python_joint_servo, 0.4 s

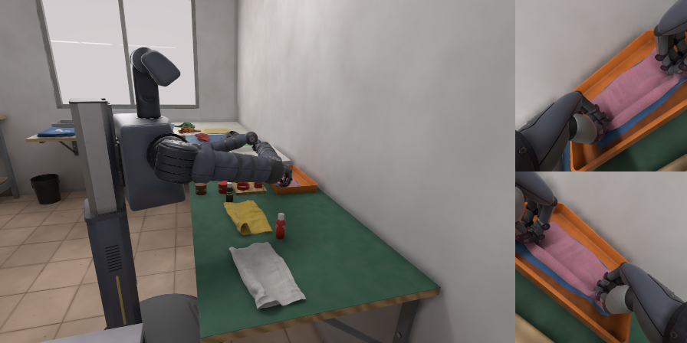R joints 76 1 -84 67 36 -77 78, 655 69 29, 6 3 -100, 99 -14 5, 0, tips 18 51 120, 23 59 126, 4 51 124, -13 51 122, -28 54 110. L joints 55 31 -39 69 54 -65 -1, 707 241 29, 3 -6 -100, -94 34 -5, 0, tips 16 -42 123, 23 -53 126, 5 -51 125, -13 -50 122, -28 -51 109. Torso joints 603. Base. Camera -113 -931 522, 50 80 -33, 85 -52 3
right.servo_j([1.325, 0.013, -1.465, 1.162, 0.634, -1.353, 1.367])
right.gripper.move(0.000)
right.move_thumb(0.018, 0.051, 0.120)
right.move_index(0.023, 0.059, 0.126)
right.move_middle(0.004, 0.051, 0.124)
right.move_ring(-0.013, 0.051, 0.122)
right.move_little(-0.028, 0.054, 0.110)
left.servo_j([0.965, 0.549, -0.679, 1.206, 0.935, -1.126, -0.010])
left.gripper.move(0.000)
left.move_thumb(0.016, -0.042, 0.123)
left.move_index(0.023, -0.053, 0.126)
left.move_middle(0.005, -0.051, 0.125)
left.move_ring(-0.013, -0.050, 0.122)
left.move_little(-0.028, -0.051, 0.109)
torso.move(0.603)
base.move(0.000, 0.000, 0.000)

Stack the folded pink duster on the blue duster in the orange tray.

right.servo_j([1.325, 0.012, -1.465, 1.160, 0.634, -1.352, 1.366])
right.gripper.move(0.038)
right.move_thumb(0.015, 0.020, 0.124)
right.move_index(0.021, 0.072, 0.125)
right.move_middle(0.004, 0.072, 0.126)
right.move_ring(-0.012, 0.071, 0.121)
right.move_little(-0.028, 0.073, 0.109)
left.servo_j([0.965, 0.549, -0.679, 1.204, 0.935, -1.125, -0.012])
left.gripper.move(0.038)
left.move_thumb(0.015, -0.020, 0.124)
left.move_index(0.021, -0.072, 0.125)
left.move_middle(0.004, -0.072, 0.125)
left.move_ring(-0.012, -0.071, 0.121)
left.move_little(-0.028, -0.072, 0.109)
